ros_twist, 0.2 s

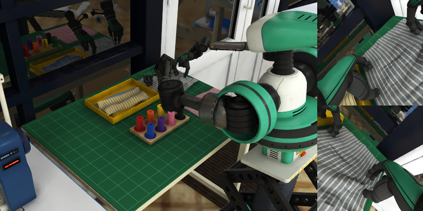R 705 -213 816, 0 0 -100, 97 25 0, 31, tips 15 24 125, 24 70 126, 6 70 125, -10 40 66, -21 39 59. L 698 -16 816, 2 0 -100, -100 8 -2, 57, tips 15 -11 124, 24 -83 126, 6 -83 125, -10 -41 65, -22 -40 59. Base. Camera -414 1041 1764, 59 -58 -57, -68 -73 4

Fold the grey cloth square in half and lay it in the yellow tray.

right_twist: {linear: {x: 0.000, y: 0.000, z: 0.000}, angular: {x: 0.00, y: 0.00, z: 0.00}}
right_gripper: {position: 0.032}
right_thumb: {thumb_x: 0.001, thumb_y: -0.004, thumb_z: -0.007}
right_index: {index_x: 0.000, index_y: 0.000, index_z: 0.000}
right_middle: {middle_x: 0.000, middle_y: 0.000, middle_z: 0.000}
right_ring: {ring_x: 0.000, ring_y: 0.000, ring_z: 0.000}
right_little: {little_x: 0.000, little_y: 0.000, little_z: 0.000}
left_twist: {linear: {x: 0.012, y: 0.002, z: 0.000}, angular: {x: 0.00, y: 0.00, z: 0.00}}
left_gripper: {position: 0.062}
left_thumb: {thumb_x: 0.000, thumb_y: 0.011, thumb_z: 0.000}
left_index: {index_x: 0.000, index_y: 0.000, index_z: 0.000}
left_middle: {middle_x: 0.000, middle_y: 0.000, middle_z: 0.000}
left_ring: {ring_x: 0.000, ring_y: 0.000, ring_z: 0.000}
left_little: {little_x: 0.004, little_y: 0.005, little_z: 0.004}
cmd_vel: {linear: {x: 0.000, y: 0.000}, angular: {z: 0.00}}
